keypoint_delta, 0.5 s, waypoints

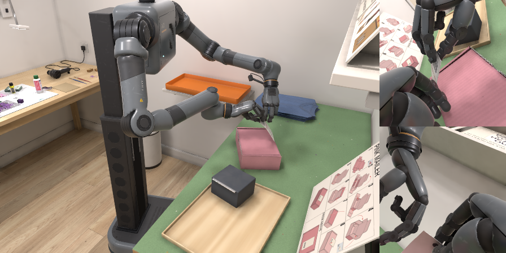R 302 552 1066, 76 64 -3, 64 -77 -3, 0, tips 17 40 123, 24 52 124, 6 51 124, -14 43 57. L 351 590 1154, 1 100 1, 4 -1 100, 24, tips 16 -26 124, 25 -67 124, 6 -68 125, -13 -40 66. Base. Camera 741, 0 49 87, 100 -1 0

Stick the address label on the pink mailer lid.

R489545499500500498500500501t502512496i499493497m500493496r500499500 L497514437499499505499499496t500500500i500500500m500500500r500500500 B500500500
